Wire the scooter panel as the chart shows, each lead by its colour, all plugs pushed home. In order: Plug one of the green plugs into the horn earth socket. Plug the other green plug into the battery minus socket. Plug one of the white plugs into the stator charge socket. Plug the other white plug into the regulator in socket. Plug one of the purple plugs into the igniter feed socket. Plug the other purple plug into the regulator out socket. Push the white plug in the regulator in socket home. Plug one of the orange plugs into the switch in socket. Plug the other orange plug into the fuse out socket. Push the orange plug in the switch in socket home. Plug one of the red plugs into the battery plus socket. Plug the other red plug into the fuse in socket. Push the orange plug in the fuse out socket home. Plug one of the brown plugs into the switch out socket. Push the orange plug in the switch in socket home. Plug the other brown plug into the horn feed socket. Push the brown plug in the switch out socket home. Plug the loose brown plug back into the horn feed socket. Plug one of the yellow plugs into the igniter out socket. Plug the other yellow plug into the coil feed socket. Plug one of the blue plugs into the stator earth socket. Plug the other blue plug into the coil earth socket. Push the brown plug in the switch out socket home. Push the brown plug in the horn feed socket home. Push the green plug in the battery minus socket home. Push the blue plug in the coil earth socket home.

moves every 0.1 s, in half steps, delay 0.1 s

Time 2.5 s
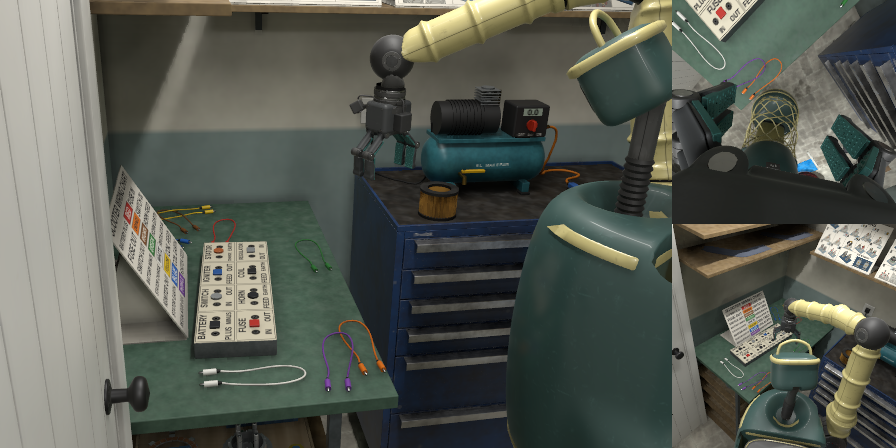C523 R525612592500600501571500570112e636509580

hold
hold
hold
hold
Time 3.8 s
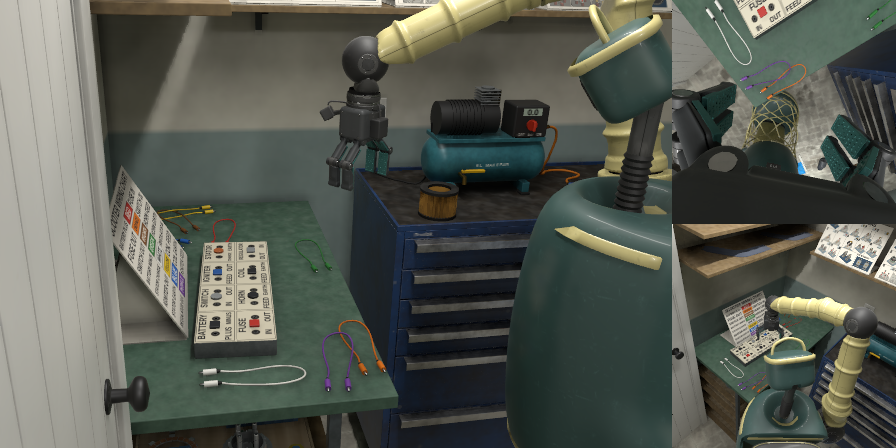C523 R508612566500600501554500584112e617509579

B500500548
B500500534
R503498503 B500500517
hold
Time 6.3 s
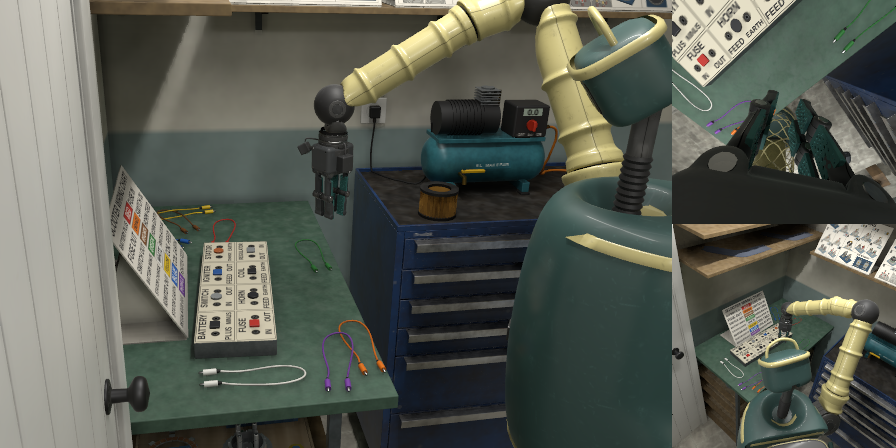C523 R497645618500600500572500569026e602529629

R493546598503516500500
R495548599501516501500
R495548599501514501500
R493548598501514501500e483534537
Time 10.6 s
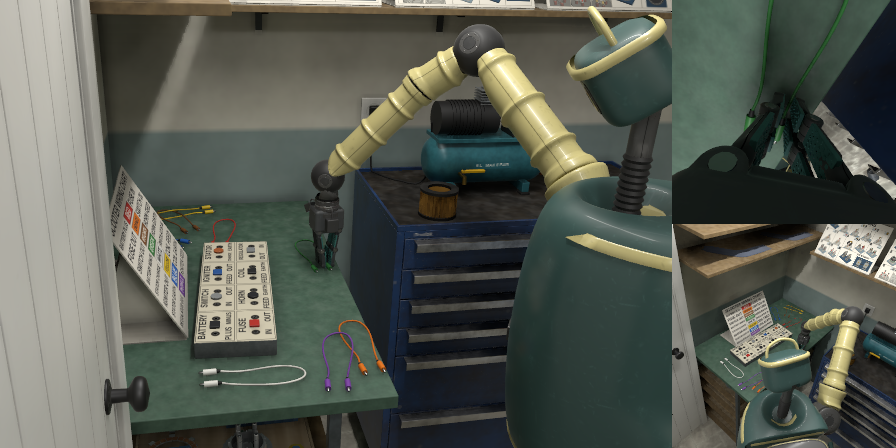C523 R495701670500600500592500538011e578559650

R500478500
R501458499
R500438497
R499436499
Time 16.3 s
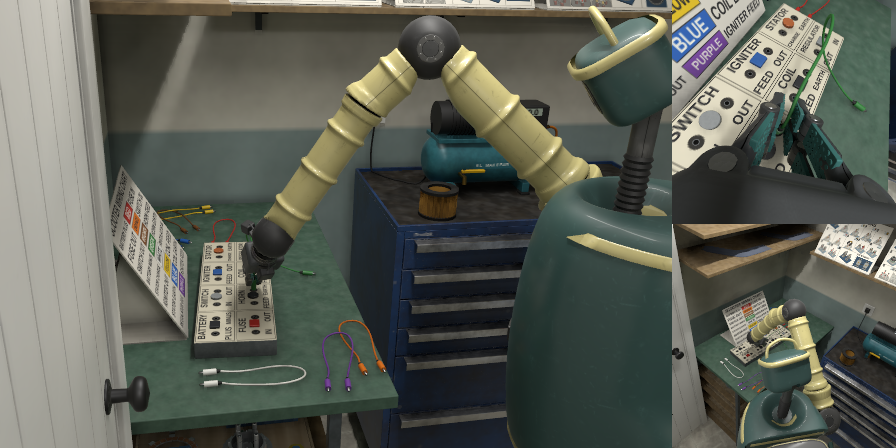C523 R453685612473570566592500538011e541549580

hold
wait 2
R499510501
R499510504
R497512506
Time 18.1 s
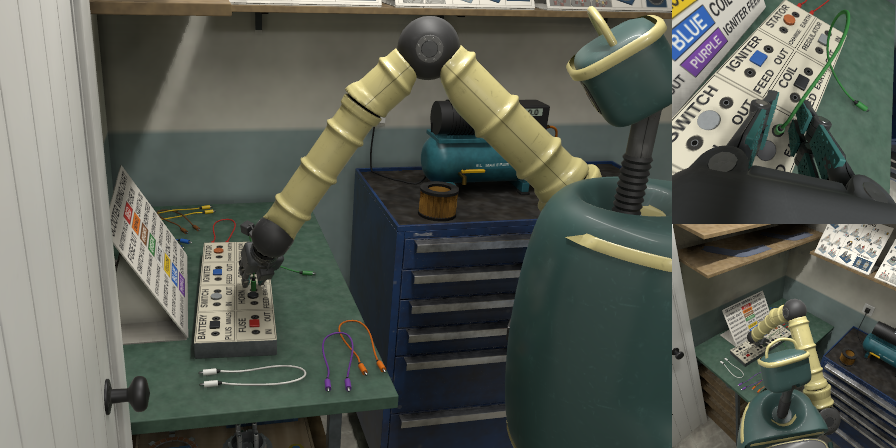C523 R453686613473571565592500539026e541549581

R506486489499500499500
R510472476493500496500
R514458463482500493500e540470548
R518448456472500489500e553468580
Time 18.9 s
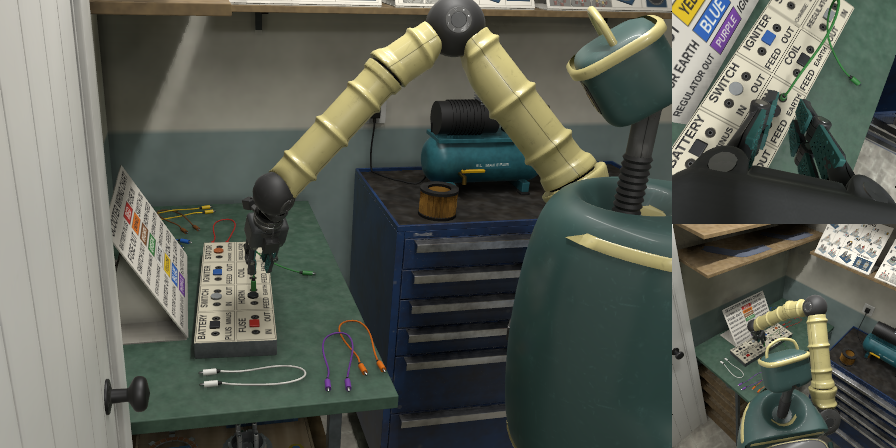C523 R460668600480589542591500542026e559540604

R530478555486468492500e565506616
R526490576486464492500e568524630
R523500585484462490500e567540631
R522504583486462489500e563550624
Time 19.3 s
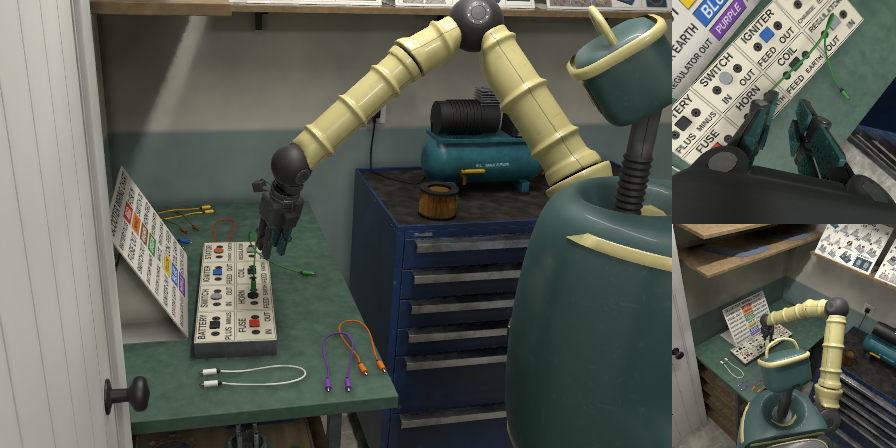C523 R466666615478594527577500564026e573544630

R523502582487462487500e558556614
R523502582490462487500e557560604
R521504581490464487500
R521508581491464486500
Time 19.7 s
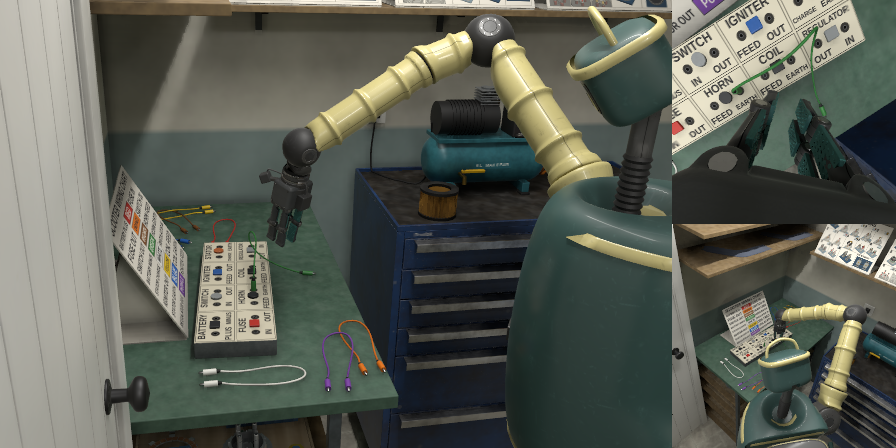C523 R471666632482597513556500583026e585556652

R521518578491462486500
R519530572493462484500e520566559
R516548561494462483500
R513564549496464484500
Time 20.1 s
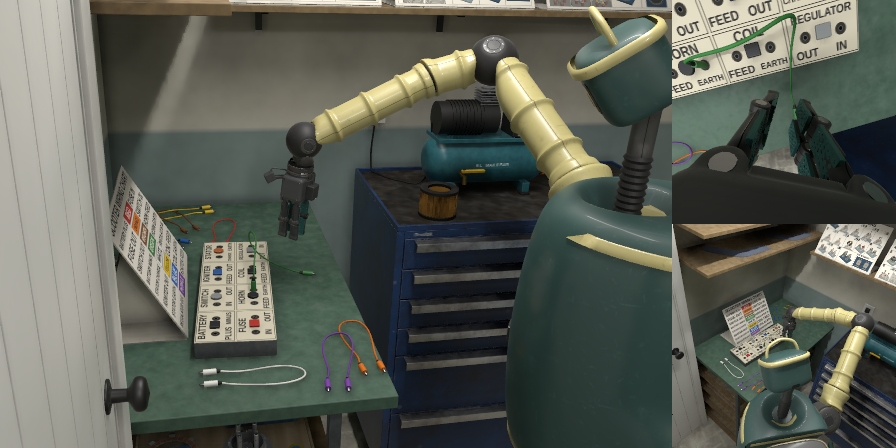C523 R475673648491600503531500595026e590570665

R510568532497466486500
R504562518499472487500e476546516
R503544508500482492500e483530509
R501524504
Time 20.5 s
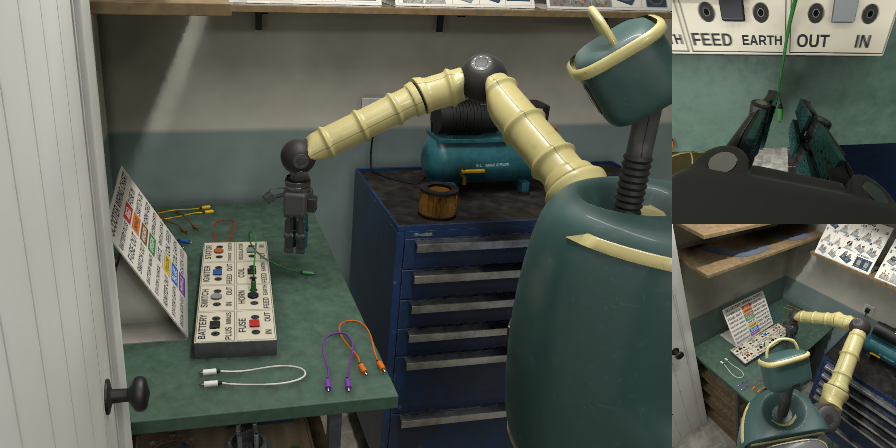C523 R476686654500600500511500599026e585579668

R501510501
R501504499
R500504500500498500500
hold
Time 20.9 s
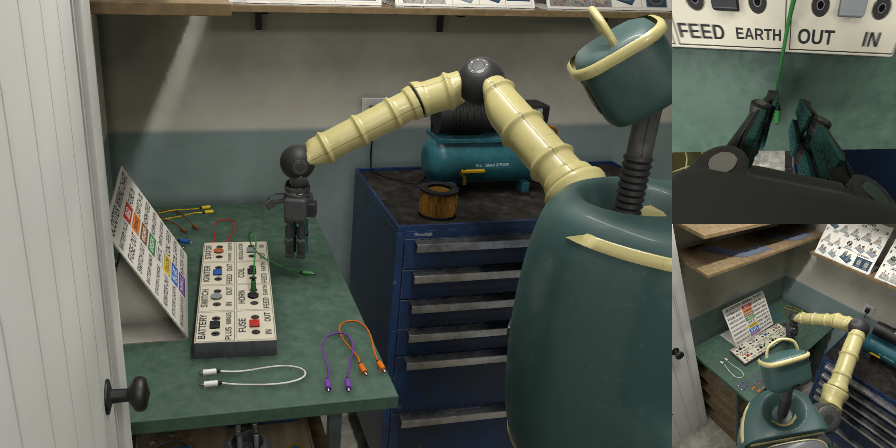C523 R476688654500600500510500600026e585580668

hold
hold
hold
hold
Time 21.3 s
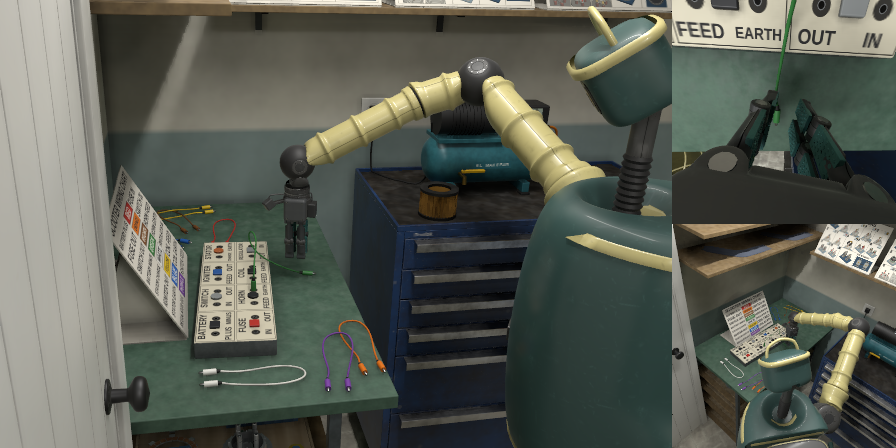C523 R476688654500600500509500600026e585580668

R501508496500494500500
R504518490500486500500
R504530487500478500500
R504536487500472500500
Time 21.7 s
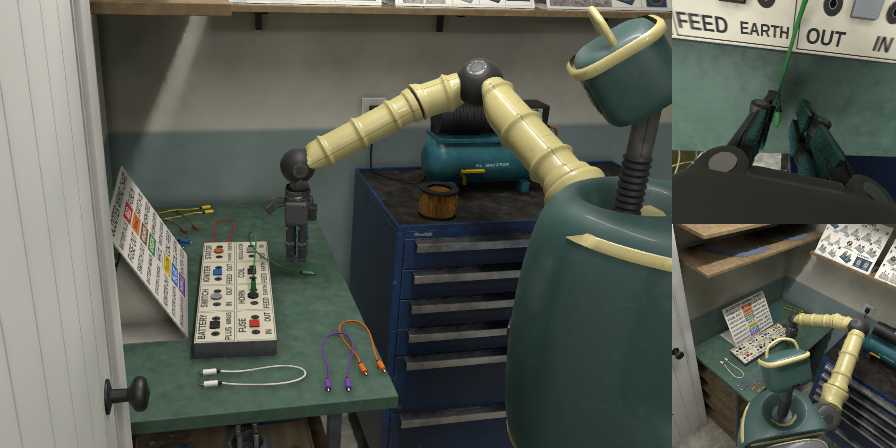C523 R477691652500600500500500600026e584582669

R504540493500480500500e494524509
R503538497500490500500e494524509
R501532499
R499520499
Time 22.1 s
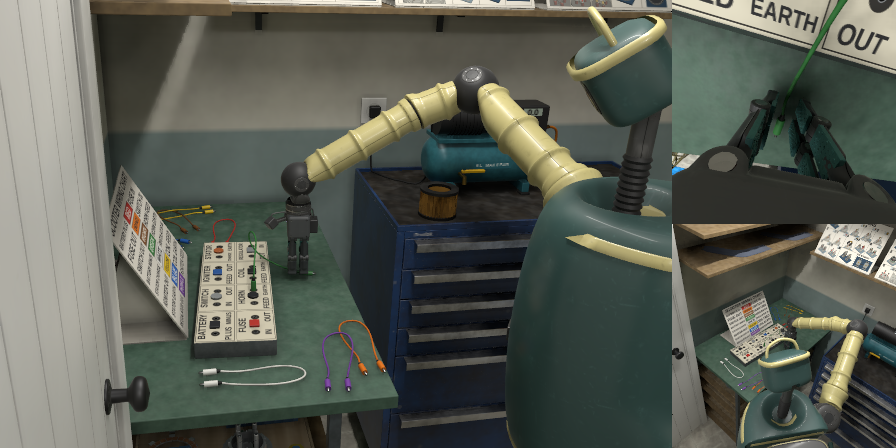C523 R478699652501600500489500599026e582586670

hold
hold
R500500500501500501482
R500500500
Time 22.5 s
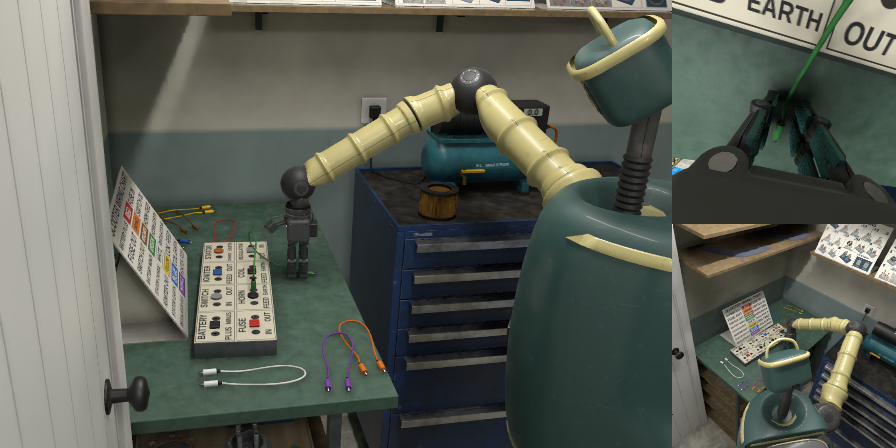C523 R477701652500600500489500599022e582586670

hold
hold
R501496499
R501484499500500500496
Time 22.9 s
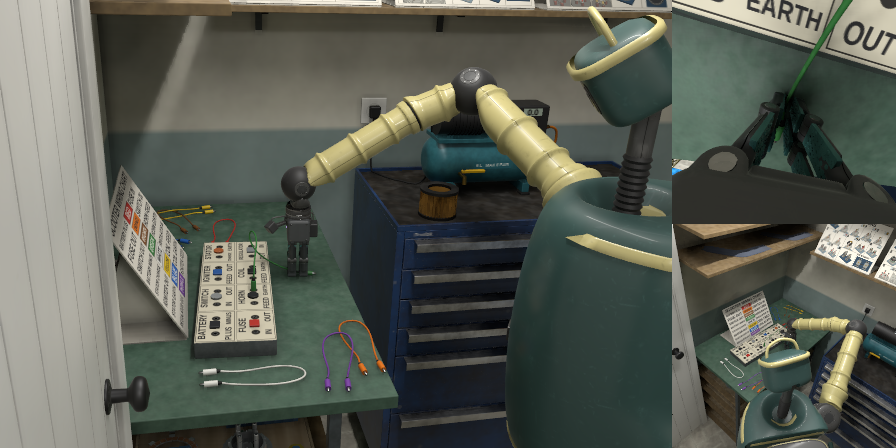C523 R477700652500600501489500599011e582586670

R499468499500500500504
R499448499
R500434500e520478500
R501444499
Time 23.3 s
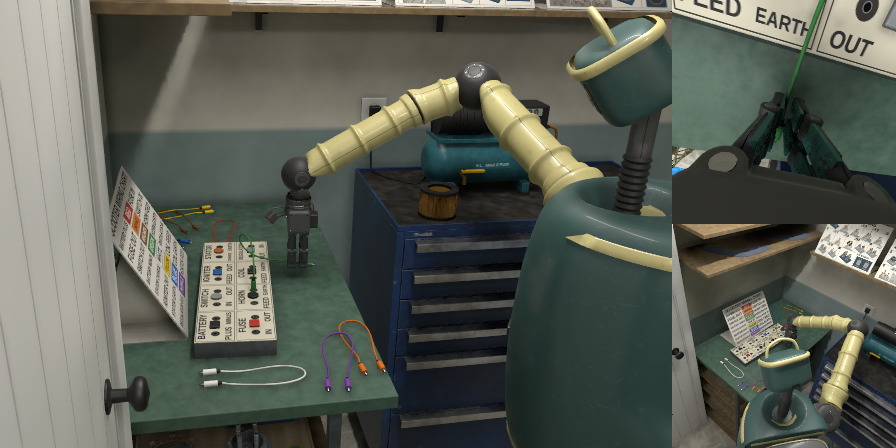C523 R477690652500600501489499599011e585582669

R501464499499500499500
R499484499
hold
hold
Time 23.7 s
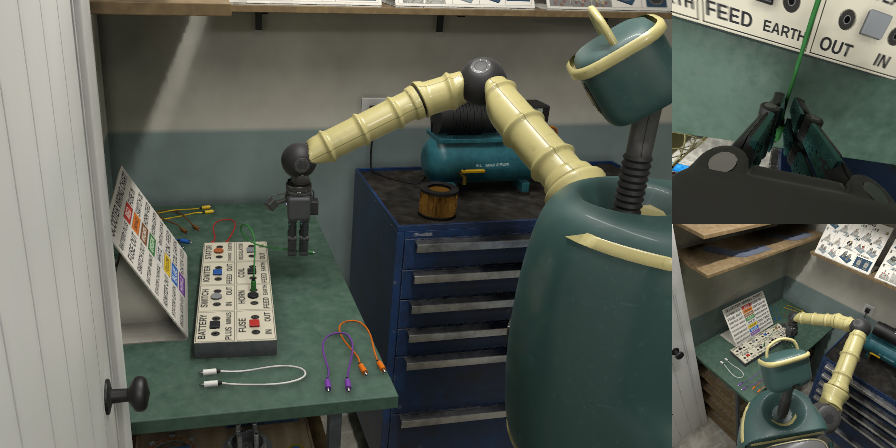C523 R477686652500600500489500599011e586580669

hold
R499486499500502503500
R497468497500504506500
R494442489500512511500
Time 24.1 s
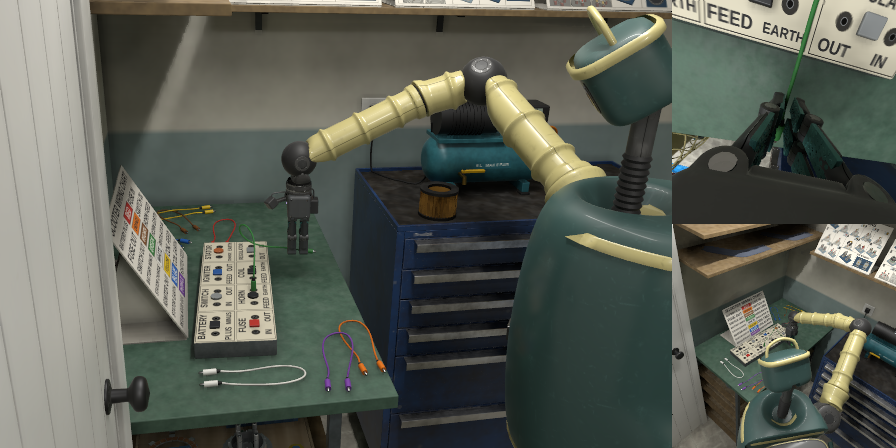C523 R477682652498600500491500600011e588579669

R486428475499520516500e530466493
R470438451500524520500e514466486
R456462431500524523500e490464473
R446482418501524524500e472460460
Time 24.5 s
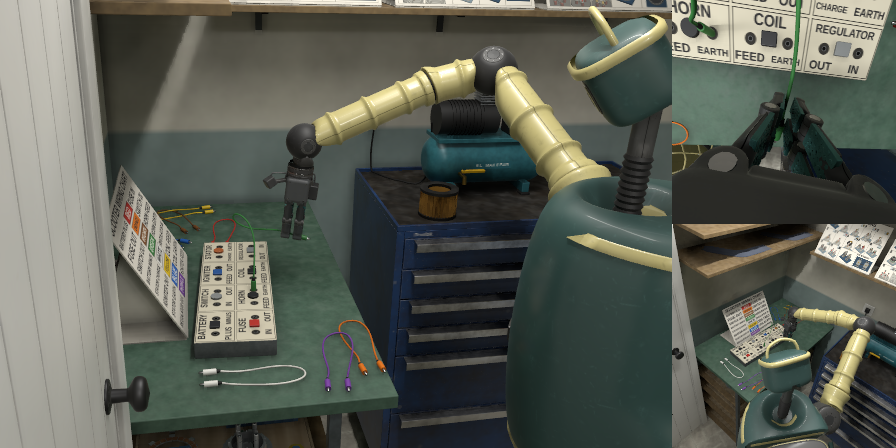C523 R471670642484599501507500600011e590571665

R445490414503526525500e462458453
R446494413506526525500e453454442
R449496412506526525500e446448429
R446498413506526523500e440444415
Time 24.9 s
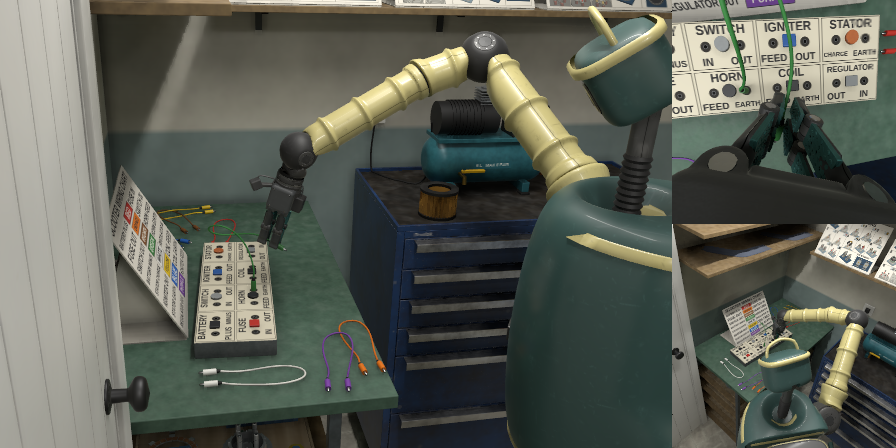C523 R460669624468594509527500596011e580561653

R446498413507526524500e433444400
R447498411509526523500e430446386
R449496412511524523500e430450374
R449498412511524523500e429460367
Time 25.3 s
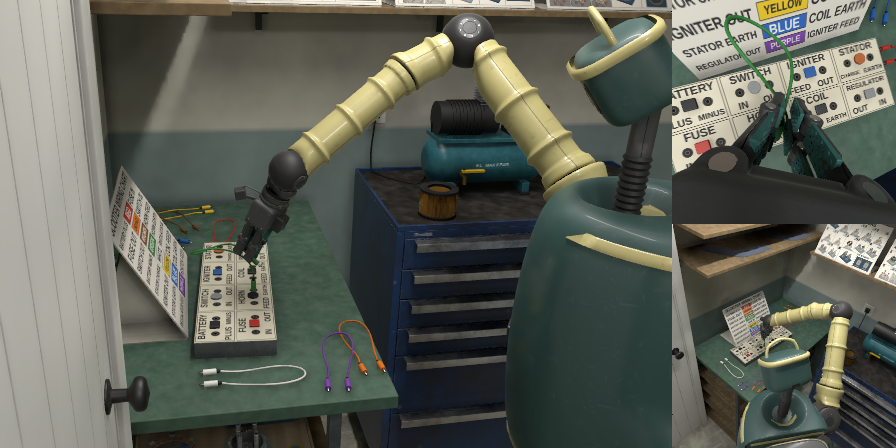C523 R448668605455587522544500590011e565550629

R449502415513526521500e429474367
R449512415513526521500e425490366
R453526420514524520500e425506372
R464544436513522516500e429522390
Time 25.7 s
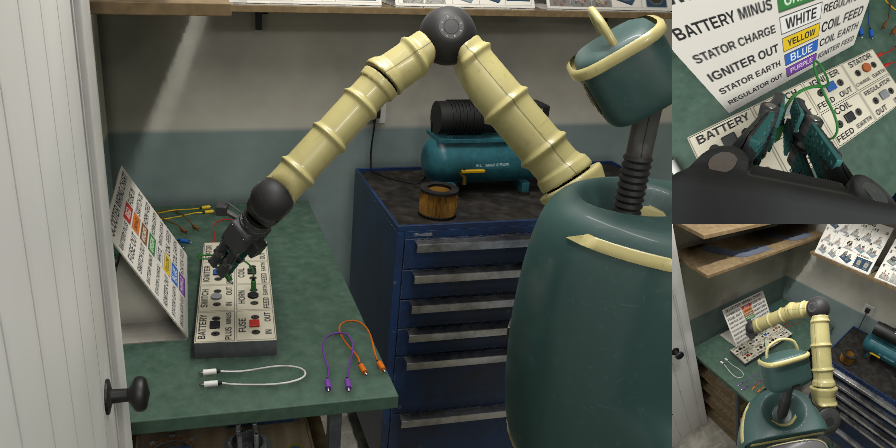C523 R437671587449577539560500580011e549547601

R477552458510516513500e439530417
R489542477506510508500e460526452
R496522490
R499510496501500501500
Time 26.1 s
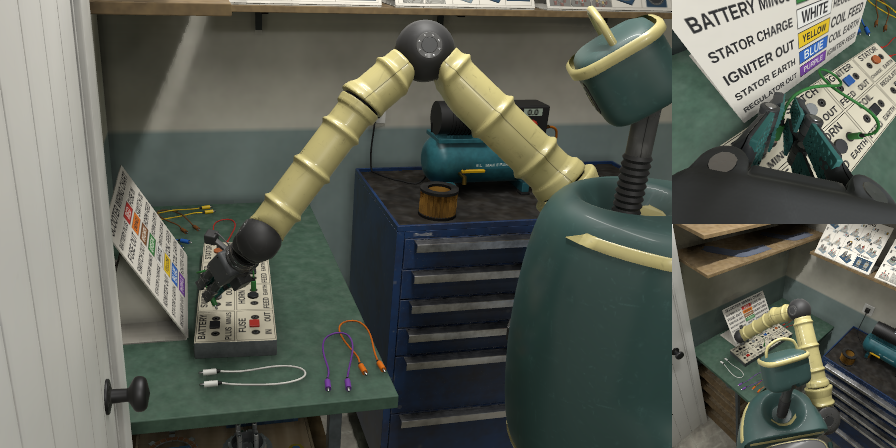C523 R434679581448571547567500574011e540552589

R500508497
hold
R501504501
hold
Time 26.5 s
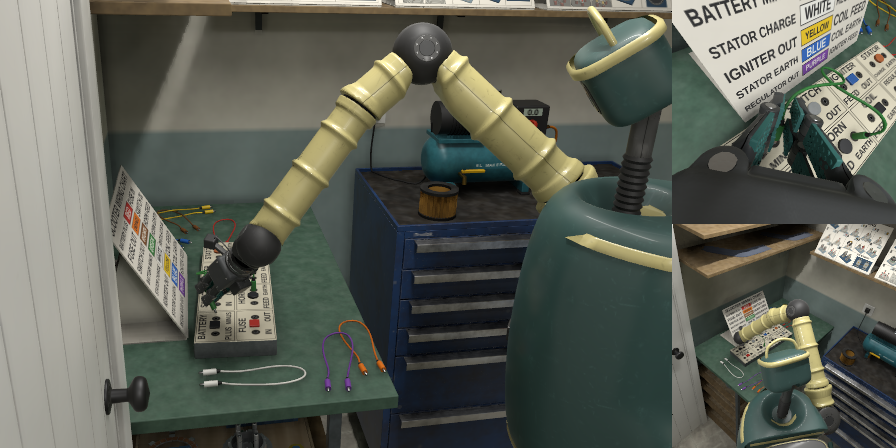C523 R434681581447571547567500574011e539553589

R500500500
hold
hold
hold
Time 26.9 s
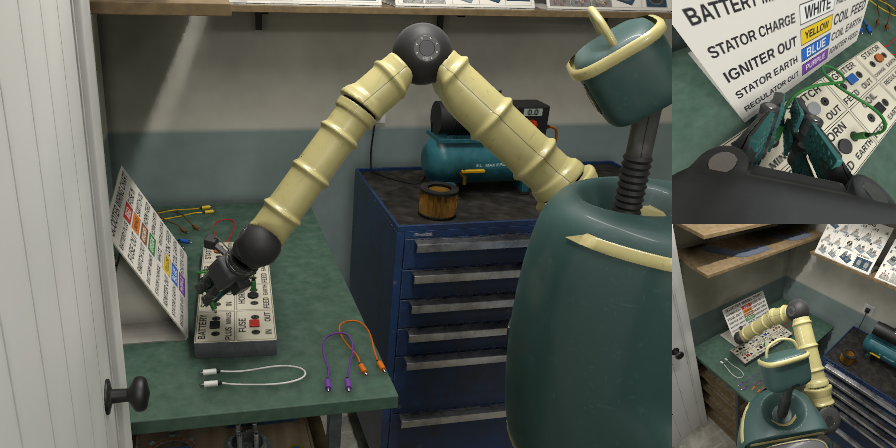C523 R434681581447571547567500574011e539553589

R499510501
R496520501
R496520499
R500514497
R503508497
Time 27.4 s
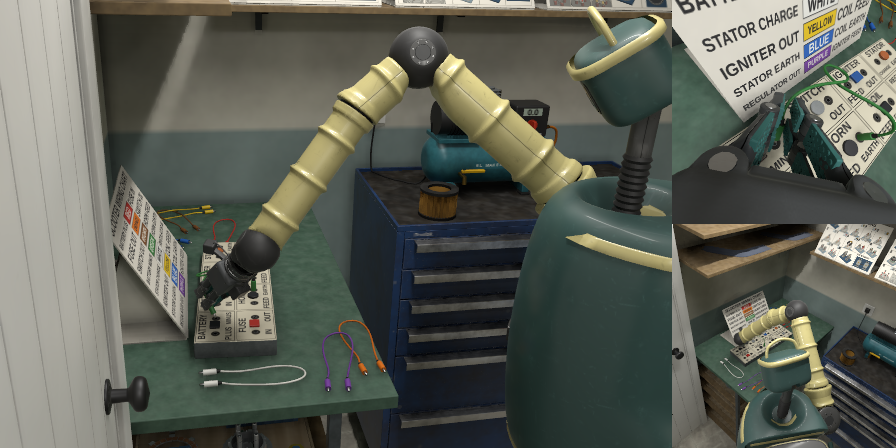C523 R433684581447571547567500574011e537555588

R504506496
R507504493
R511502489
R514502486
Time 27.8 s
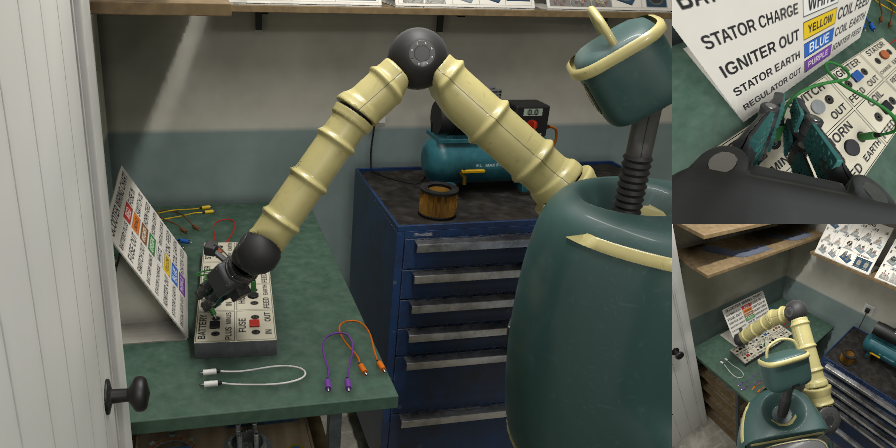C523 R433684581447570548567500574011e537555587

R514502483
R511502486
R510504487
R510504487
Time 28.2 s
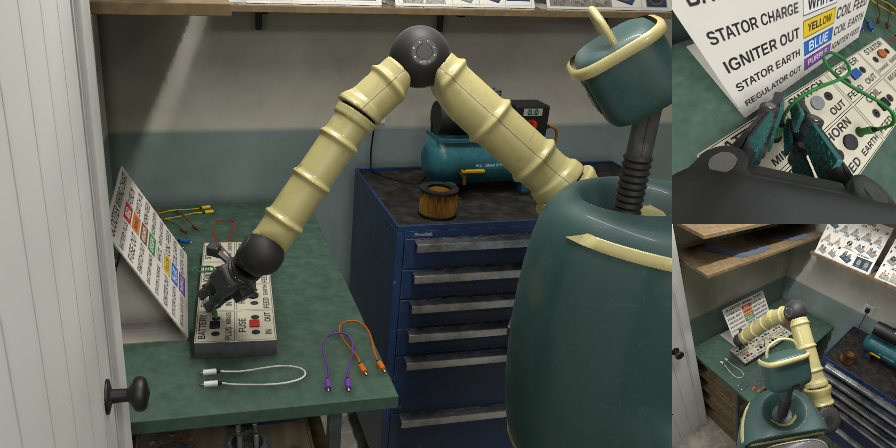C523 R435684579447570548567500574011e538554586

R511506489497500497490
R507510493e497506508
R503512497e496510510
R501516496e493510507
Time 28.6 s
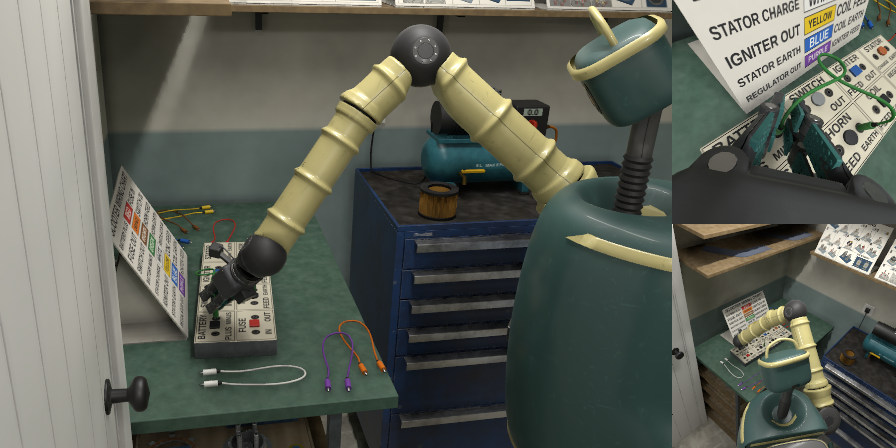C523 R436684578447570548567500574011e538554586

R501518496
hold
hold
hold
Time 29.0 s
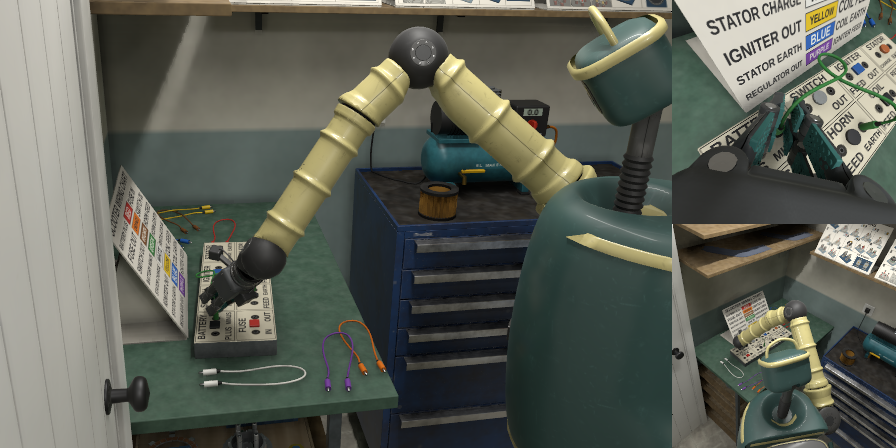C523 R436685578447570548567500574011e537555586

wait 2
R501506499
R501502499499500499515
R501500499
hold
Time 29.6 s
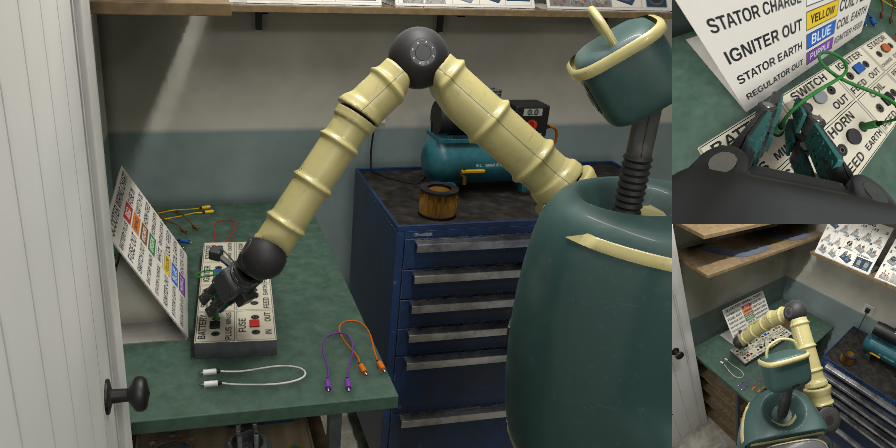C523 R436686578447570548567500574026e537555586

hold
R501496499
R508486491497500497500
R520472483494500494500
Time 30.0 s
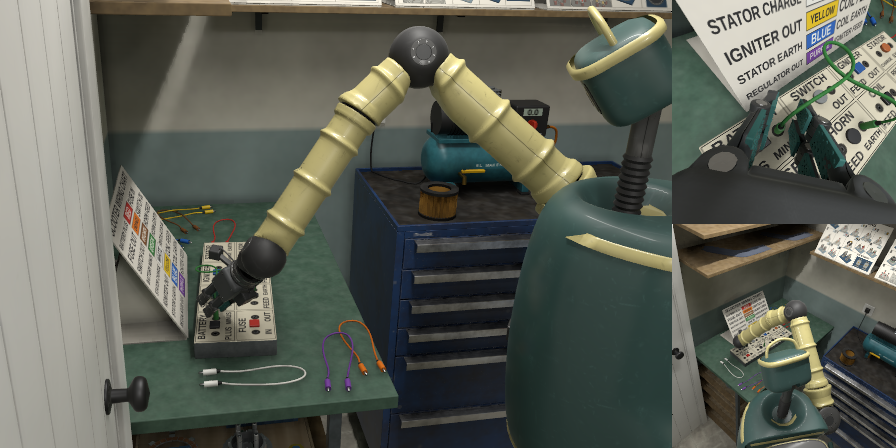C523 R437685577448571547567500574026e538554587

R530458476487500487500
R534448469480500477500e540476556
R537442466476500473500e540484576
R537444466476496473500e538494580
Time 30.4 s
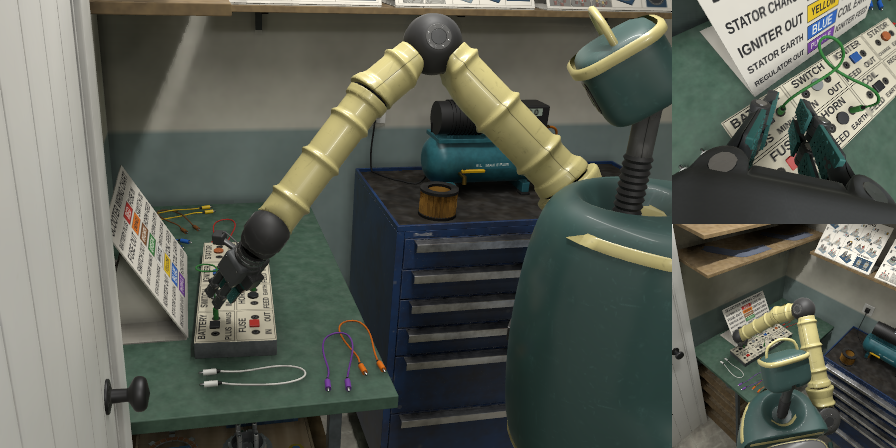C523 R444674571459583537567500574026e546548597

R528454466484476479500e534500576
R517468469490454487500
R506482472494440492500
R498490473496434493500e513536581
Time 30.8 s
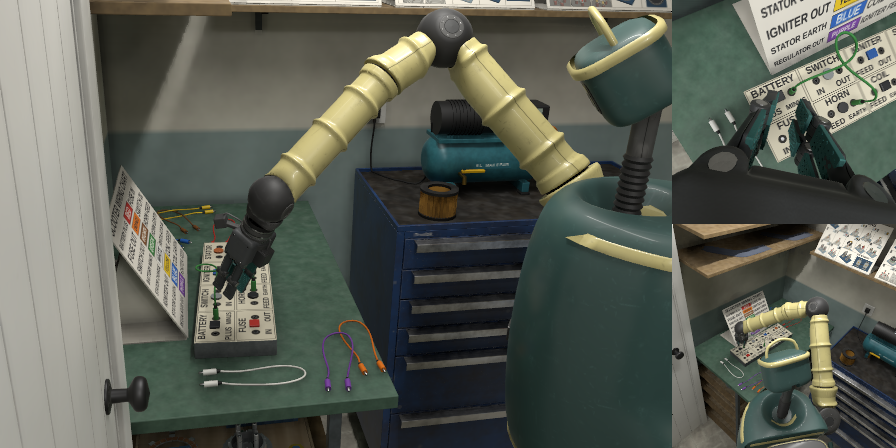C523 R449666564461590519543500590026e553549612

R493496473497432492500e505550583
R490496473497432492500e497558579
R490498470497432492500e492564571
R491500472499432493500e487570564
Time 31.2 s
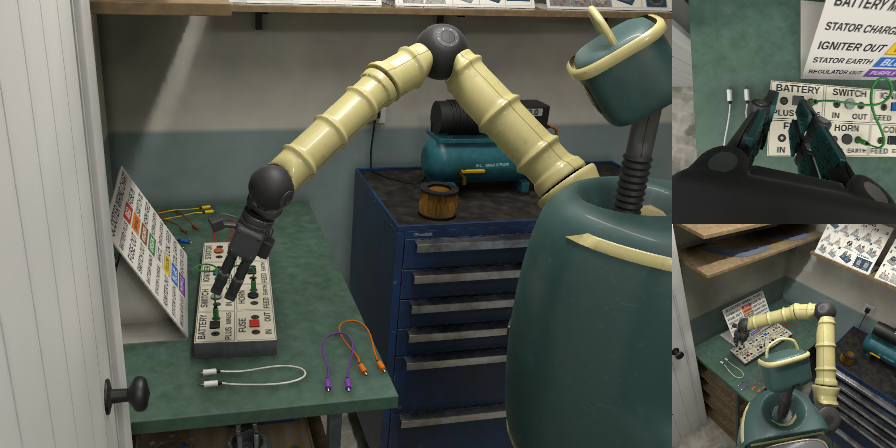C523 R447666558463593498494500600026e553560628

R491500472501434493500e483574554
R491500472501434493500
R493502470501432493500
R493504470503432494500e470566518
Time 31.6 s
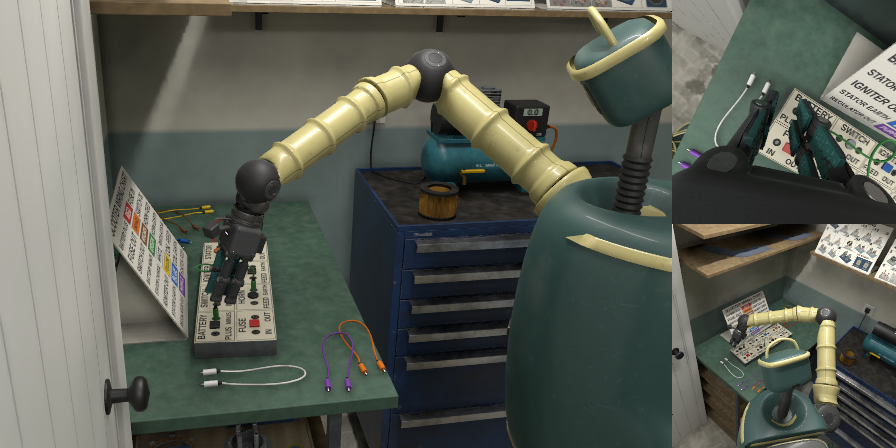C523 R445666552473595483447500585026e548575636

R494506472506434494500e468564510
R496508473506434494500
R498510473507432496500
R500512475506432497500e467546487
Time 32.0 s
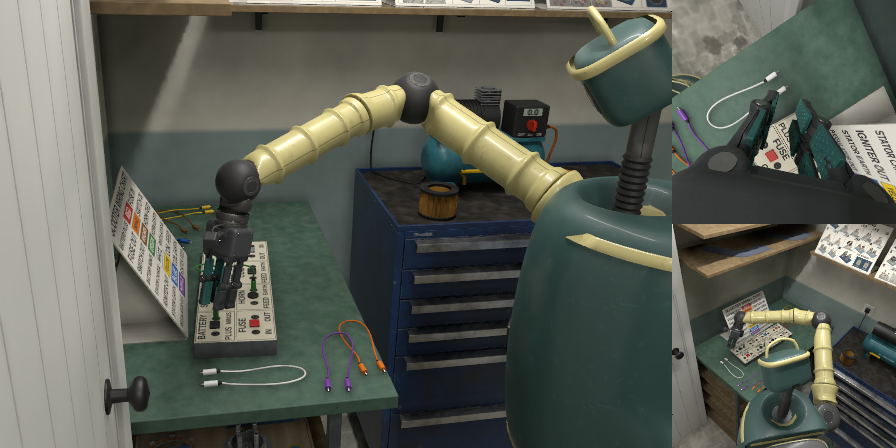C523 R445667546488597478413500549026e541587636

R501512479507434499500e469544486
R501516482507434499500e469538480
R503516483508432500500e469534477
R503518483508432500500
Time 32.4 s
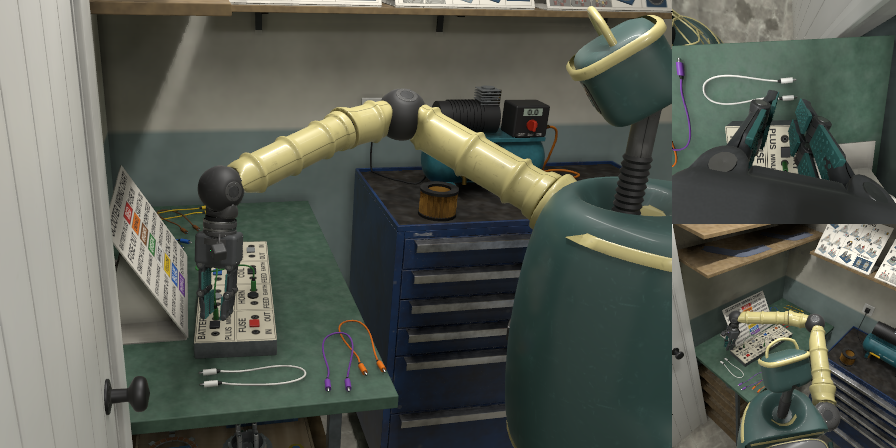C523 R445670542500598480400500501026e534595633

R506520486507434501500
R504520490508434503500e480522480
R507520493507434504500e482520482
R506522494507434504500e484520484
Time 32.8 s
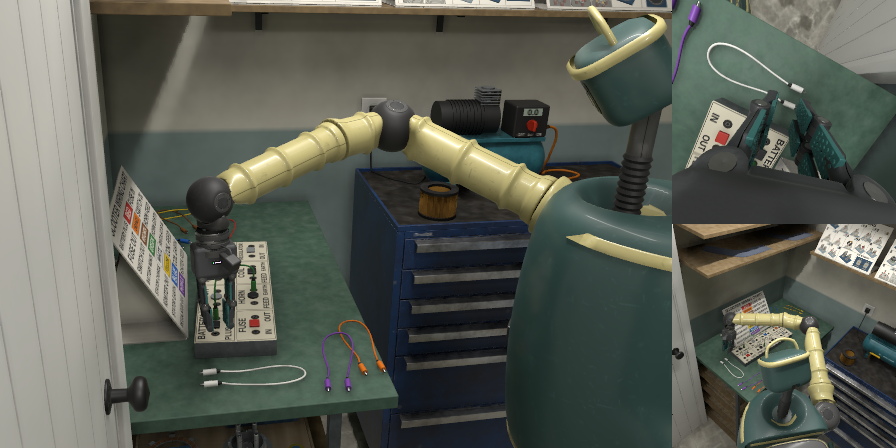C523 R446675540507599487412500453026e530600628

R504522499507434507500e487520490
R504522499507434507500e490518493
R506522500504434507500e493514496
R506522500504432507500e496514499
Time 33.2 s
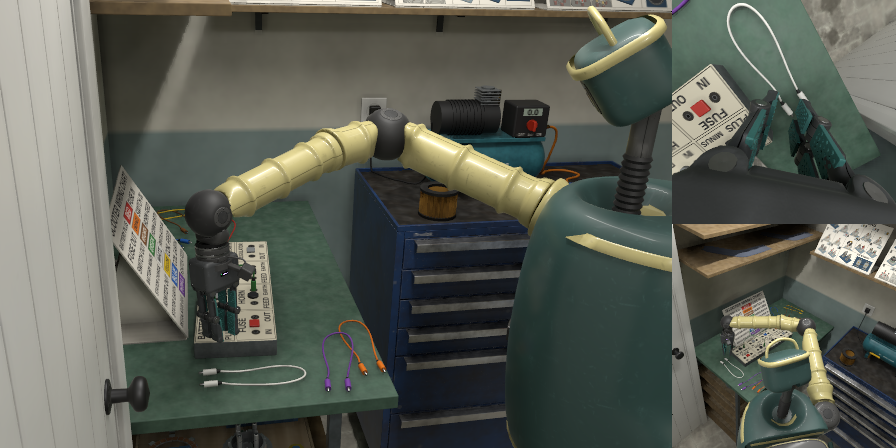C523 R447680540507600495445500416026e527604627

R503522503504434507500e497516503
R501522504503436508500e499518507
R501520504501440507500e501516510
R500518503501450507500e501514507
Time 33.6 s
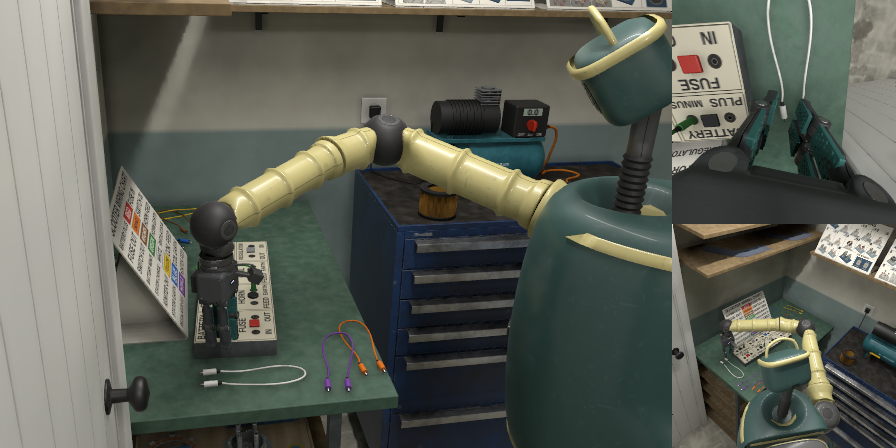C523 R447684541502600500491500400026e527608628

R500516500500468506500
R499514499499484501500
R499508499500494500500
R499506499500496500500
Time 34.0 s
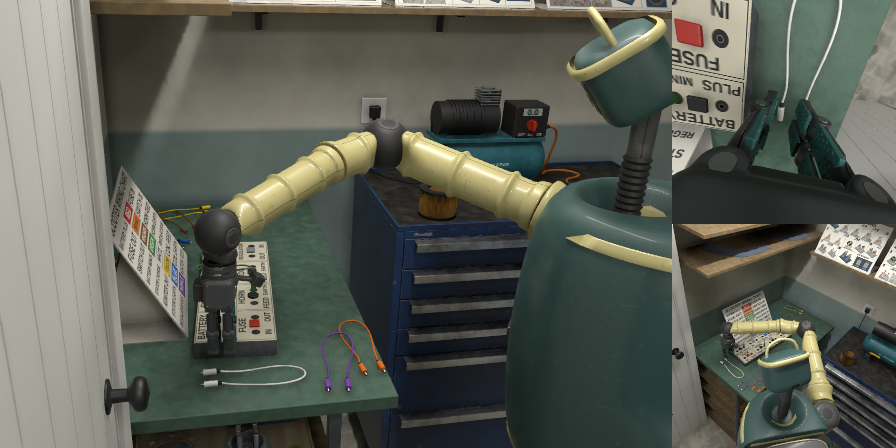C523 R447687541500600500507500400026e527610628

hold
R500502500
R500502500
hold
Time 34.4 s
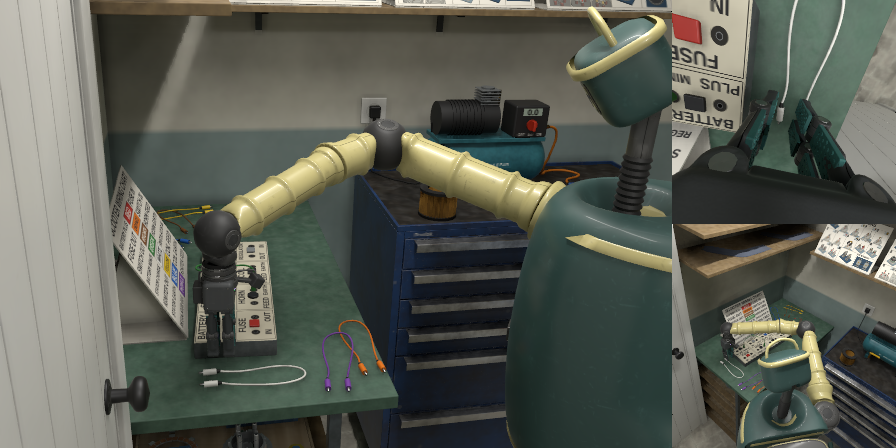C523 R447688541500600500508500400026e527610628

hold
hold
R501500501500494500500
R501500501500488500500
R500500503500484500500
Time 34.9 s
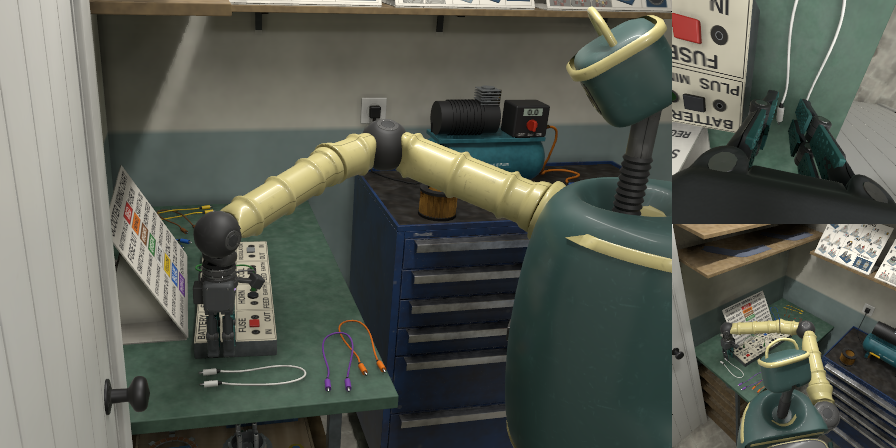C523 R447688541500600500511500401026e527610628

R500498503500482500500
R500498503500486500500
R501500501501492501500e500506503
R500508500501496501500
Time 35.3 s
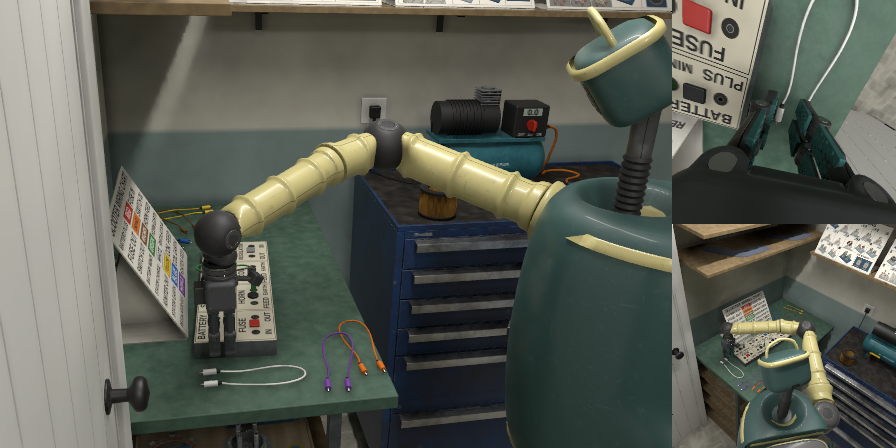C523 R447688541500600500522500402026e527611629

R500518500500498500500
R500532500
R500544500
R501548499e494528500
